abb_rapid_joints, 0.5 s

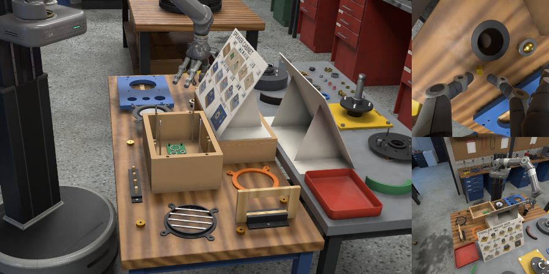R joints -78 75 -37 69 28 62 110, 416 552 870, -1 -5 -100, -5 -100 5, 29, tips 0 -28 176, 30 125 157, 0 25 178, -30 125 157. Torso joints 917. Base. Camera 1523 -1221 1694, -45 76 -47, 85 53 5
MoveAbsJ [-78.2,74.8,-36.5,68.9,27.9,62.0,110.5], vmax, fine, tool0;
g_MoveTo 28.9;
Set_thumb [0.0,-27.5,176.0];
Set_index [30.3,124.6,156.9];
Set_middle [0.0,24.7,177.7];
Set_ring [-30.3,124.9,156.7];
Set_torso [917.1];
Set_base [0.0,0.0,0.0];

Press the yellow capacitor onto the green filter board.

MoveAbsJ [-77.5,77.1,-35.9,67.2,28.6,60.9,111.0], vmax, fine, tool0;
g_MoveTo 29.1;
Set_thumb [0.0,-27.4,176.1];
Set_index [30.3,125.2,156.5];
Set_middle [0.0,25.1,177.8];
Set_ring [-30.3,123.9,156.8];
